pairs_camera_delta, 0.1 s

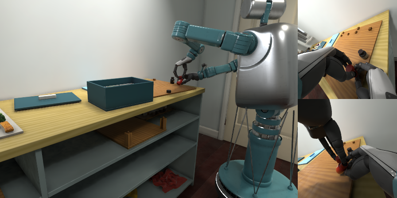R 224 -119 1335, -72 55 -42, -61 -23 76, 7, tips 6 37 121, 24 62 125, 4 57 122. L 217 -159 1323, -3 96 26, 99 -1 13, 22, tips 15 -27 124, 24 -63 125, 6 -64 125. Base. Camera 1068, 2 -96 -27

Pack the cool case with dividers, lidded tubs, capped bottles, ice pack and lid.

R: position x=+0 y=+0 z=+0 grip=-7 thumb thumb_x=+14 thumb_y=+17 thumb_z=-5 index index_x=-4 index_y=-20 index_z=-7 middle middle_x=+1 middle_y=-2 middle_z=-1 | L: position x=+0 y=+4 z=+1 rotation rx=+0.2 ry=+6.3 rz=+1.7 grip=-17 thumb thumb_x=+2 thumb_y=-14 thumb_z=-3 index index_x=-1 index_y=+7 index_z=-2 middle middle_x=+0 middle_y=+7 middle_z=-2 | base forward=+0 left=+0 turn_left=+0.0
